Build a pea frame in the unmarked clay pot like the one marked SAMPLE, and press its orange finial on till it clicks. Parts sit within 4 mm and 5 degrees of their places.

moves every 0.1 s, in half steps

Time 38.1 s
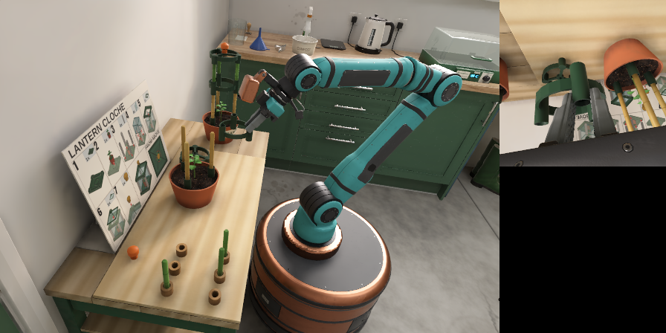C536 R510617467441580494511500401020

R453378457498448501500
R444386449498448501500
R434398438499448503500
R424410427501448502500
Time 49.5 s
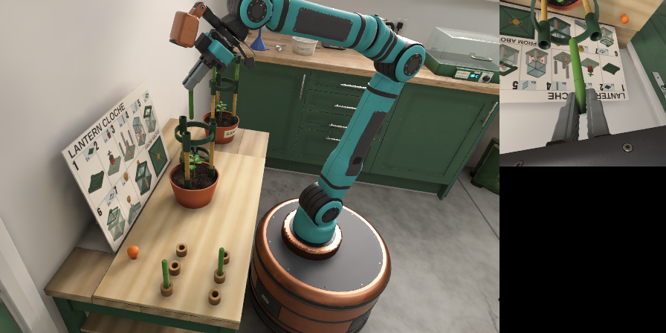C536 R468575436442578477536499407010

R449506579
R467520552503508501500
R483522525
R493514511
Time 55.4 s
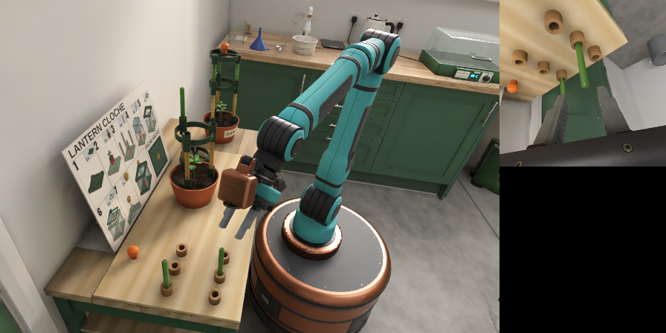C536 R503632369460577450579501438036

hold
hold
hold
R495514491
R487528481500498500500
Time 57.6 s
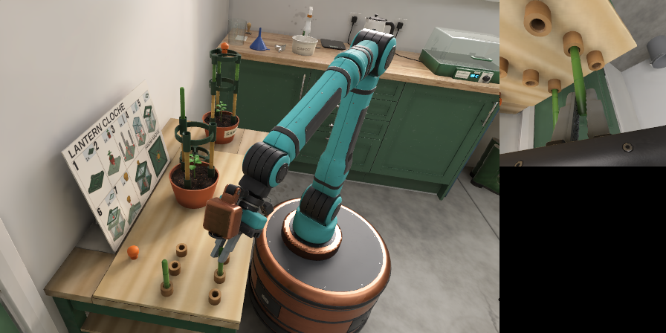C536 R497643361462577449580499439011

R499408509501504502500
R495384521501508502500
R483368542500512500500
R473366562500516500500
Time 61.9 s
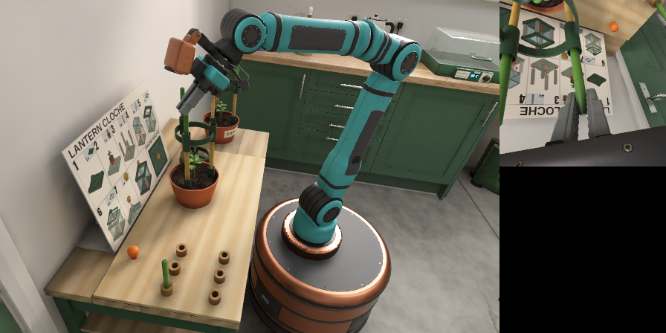C536 R468587422443577471546500411021

hold
hold
R508492504
R518476509
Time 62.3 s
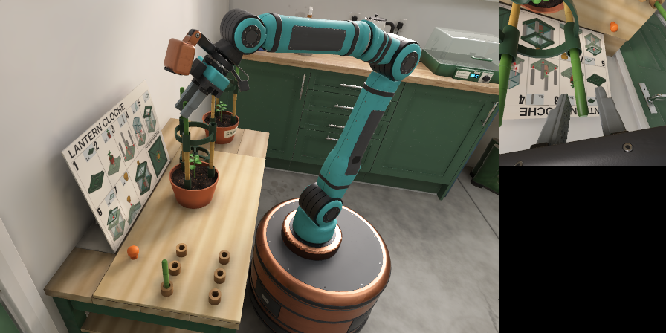C536 R468587422444577471546500411032

R532460514
R543450513
R548452505500498500500
R549462483500496500500
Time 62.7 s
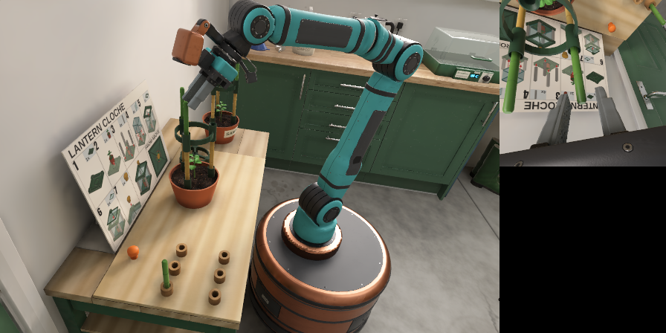C536 R473581424443577470546500411032

R549482458500494500504
R544510426500492500500
R538536402500488500500
R530560384500486500500
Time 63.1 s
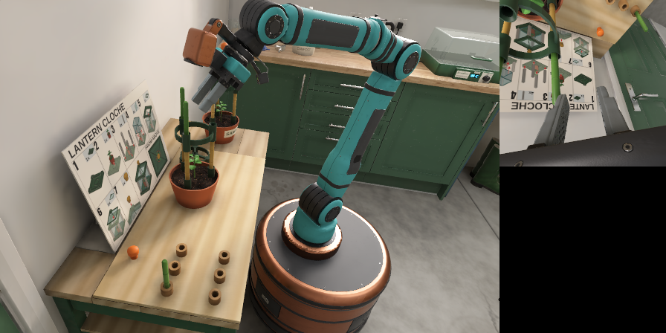C536 R479581415445577469549500413036

R521576378500482500500
R513586379498482501500
R506592382498480501500
R498596384498480501500
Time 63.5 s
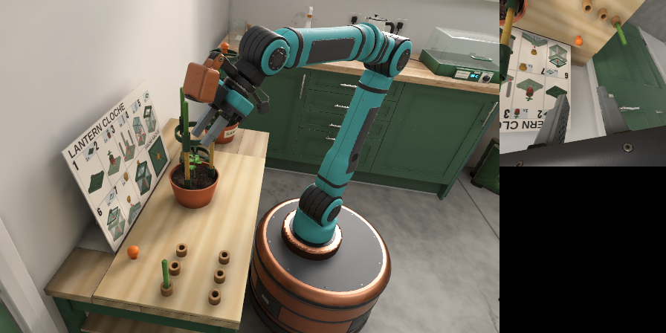C536 R482593397447577464557500418036

R495600387498480501500
R491602389498480501500
R488604392498480501500
R485606395500482500500
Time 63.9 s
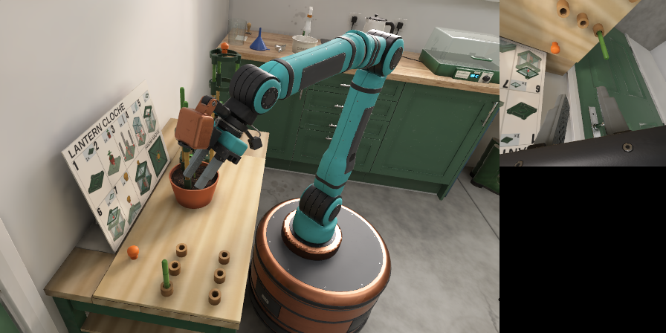C536 R480609380451577458565500424036

R480606399500484500500
R477604404500486500500
R477596415498486501500
R479578433
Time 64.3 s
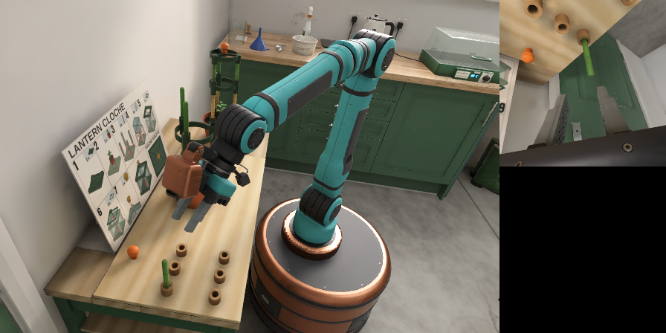C536 R476625364455577455571501430036

R482556453
R490532476
R494514489500498500500
hold
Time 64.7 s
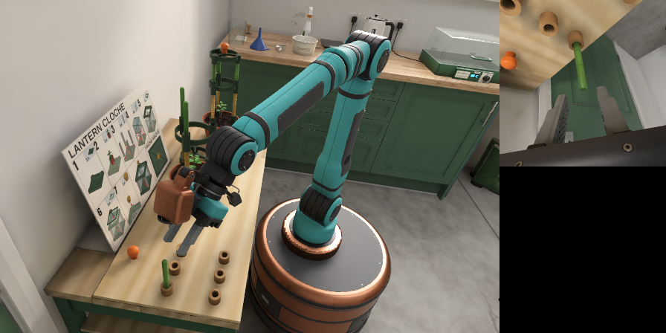C536 R474633358456576453573500432036

hold
R503498501
hold
R499504498
R492516490
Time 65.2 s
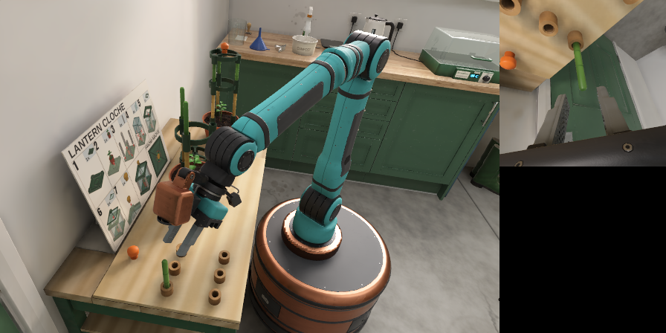C536 R474633358456577453573500432036

R483532482
R476544474
R476548472
R479540476
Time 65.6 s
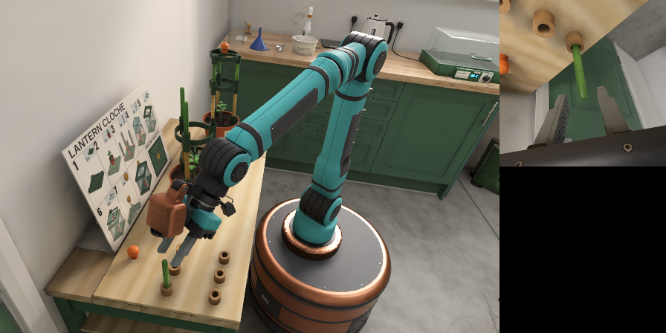C536 R471639355456577453573500432036

R483530481
R489520487
R493512492
hold
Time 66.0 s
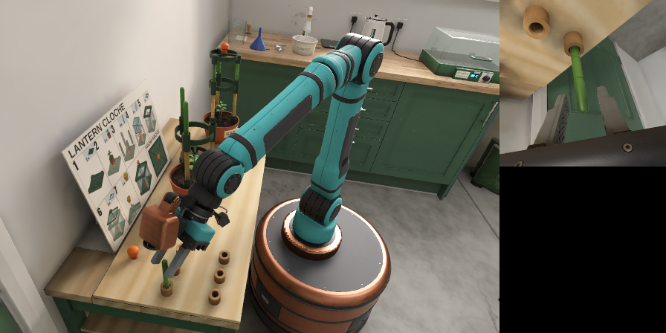C536 R468644352456577453573500432036

R499502498
hold
R503498501500500500464
hold
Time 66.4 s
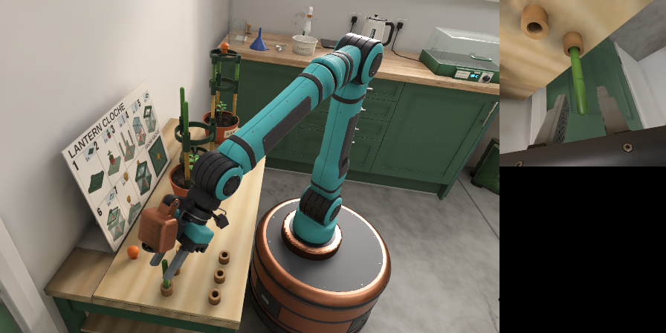C536 R468644351456577453573500432032

hold
hold
hold
hold
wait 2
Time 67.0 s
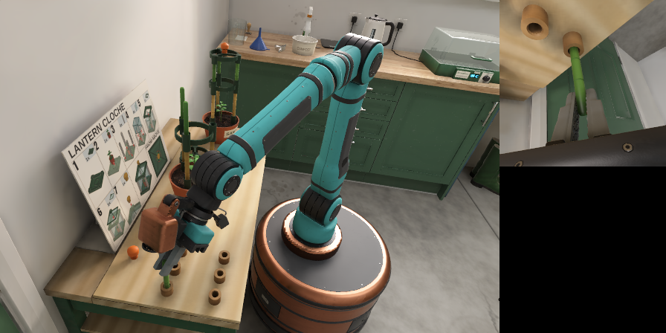C536 R468644351456577453573500432011

R501474502
R501450504
R505416507498502501500
R508394516498504501500
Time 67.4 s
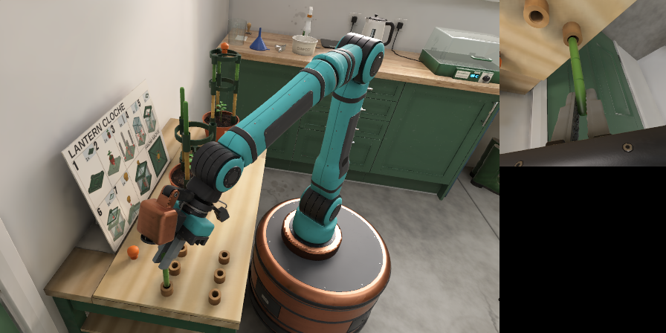C536 R468637352456577453573500432011

R514382540498508501500
R520378563500512500500
R524382589500514500500
R525388603500516500500
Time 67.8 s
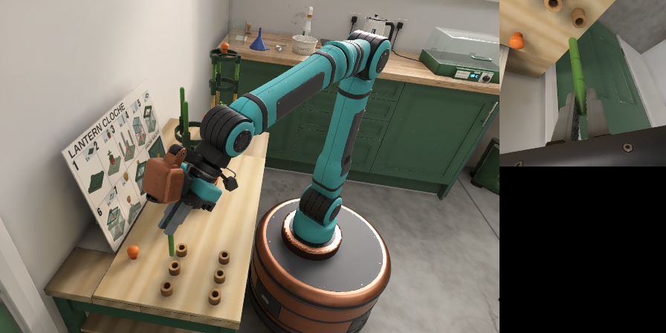C536 R471619361454576455569500428011

R527396614500516500500
R525404621500518500500
R524410625500518500500
R525414629502520499500
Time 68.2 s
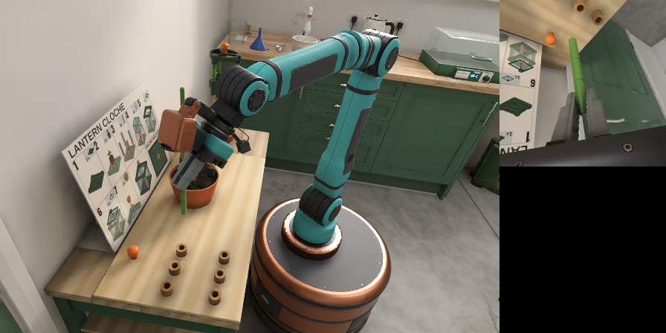C536 R474605379450576459562499422011

R524416631502520499500
R524418631502520499500
R523422634501520502500
R524424636501520502500
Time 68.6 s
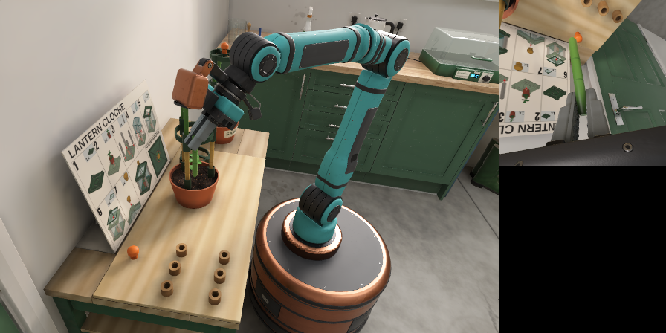C536 R477593399446576465554499416011

R524428638501518502500
R523430640502518499500
R523434640502516499500
R522440636500516500500
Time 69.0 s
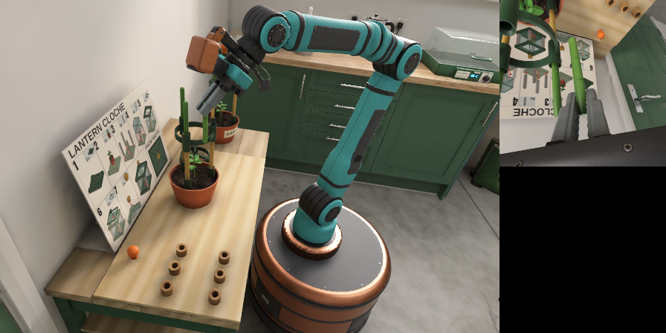C536 R480582420443577470546499411011

R520452624500514500500
R516466607
R512484576502508499500
R508502548
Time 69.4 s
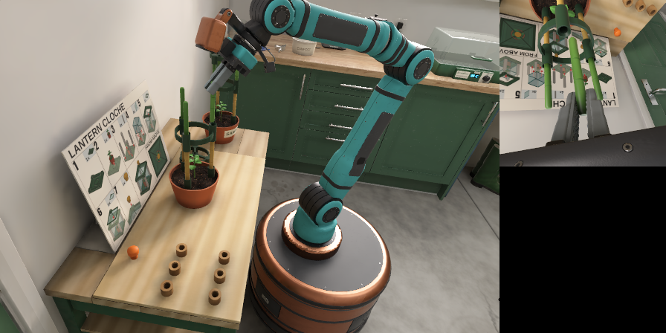C536 R483578436442577473541499409011

hold
R503506509
hold
hold
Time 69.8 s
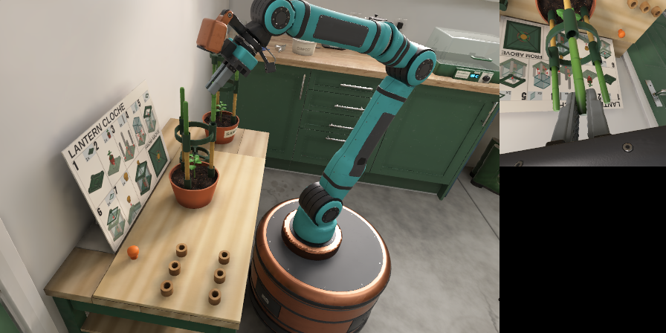C536 R483579438442577474540500409011

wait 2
R502502499
R502506499
R502512499
R502514499
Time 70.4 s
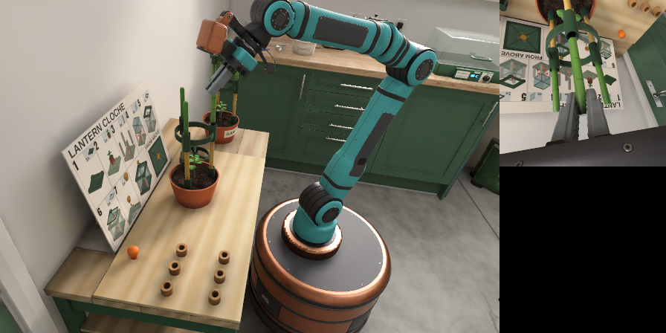C536 R483580438442577474540500409011

R502514499
R502514499
R504514499
R504514499
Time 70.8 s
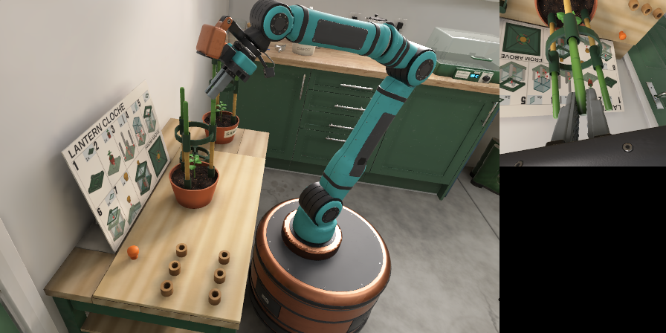C536 R483582438442577474540500409011

R503514501
R503514501
R503514501
R502514499
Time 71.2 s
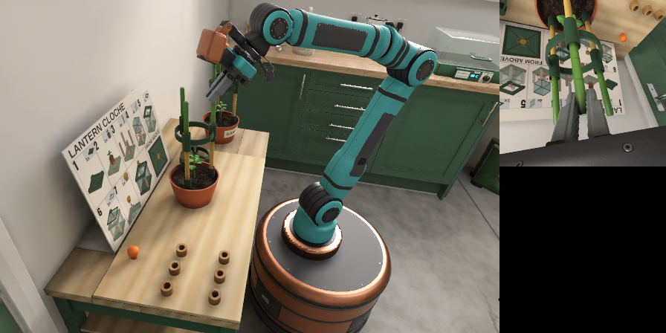C536 R483585438442577474540500409011

R502514499
R502512499
R502508499
hold
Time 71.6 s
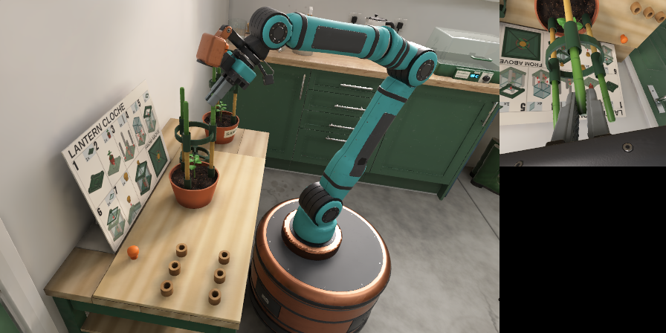C536 R483587438442577474540500409011

hold
R502500499498500501521
hold
hold
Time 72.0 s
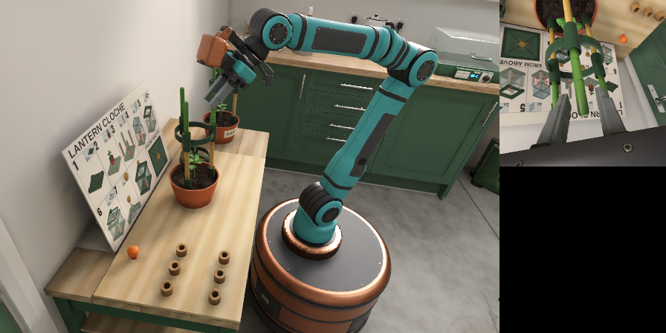C536 R483587438441577473540499409032

hold
R504498501
R512484504
R527468510
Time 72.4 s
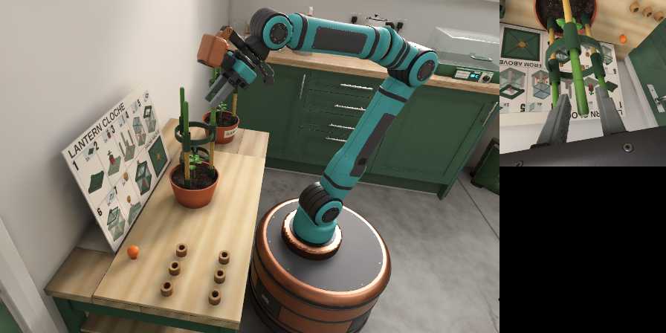C536 R483586438441576473540499409032

R538456519501502502500
R543456525
R540476537502506499500
R531504546502508499500
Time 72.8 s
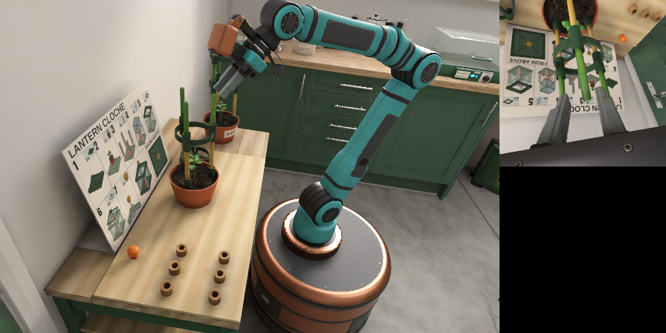C536 R489581443441576475539499408032

R520544563501514497500
R509576575500520500500
R497604584499526498500
R488618587500530500500
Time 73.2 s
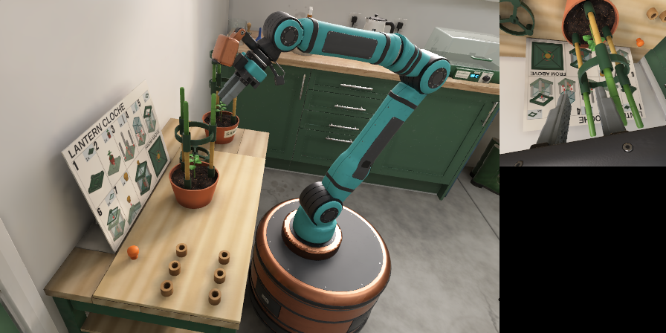C536 R490592454439577480529499404032

R481624585501532497500
R474628585501534497500
R471628582501536497500
R469630581502536499500
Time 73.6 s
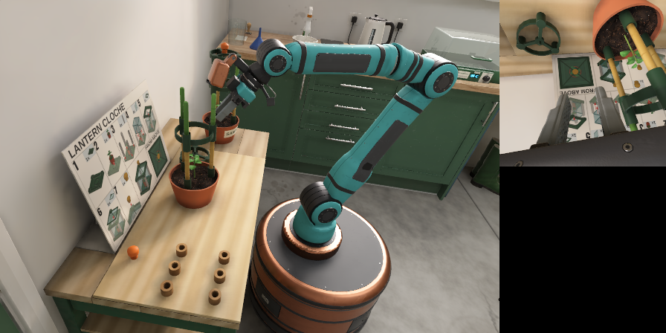C536 R486612467437577491512499401032

R465630578502534499500
R462630574502534499500
R458628569502530499500
R456624564502528499500
